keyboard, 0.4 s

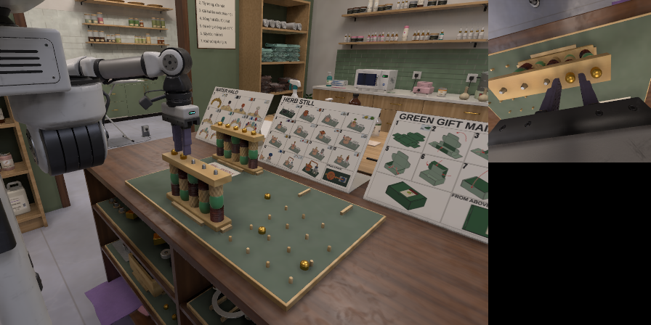R -166 242 731, 0 100 0, -69 0 72, 32. Base. Camera 431, 0 36 93, 100 -1 0

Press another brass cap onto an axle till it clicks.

> d69 f10 w14 z4
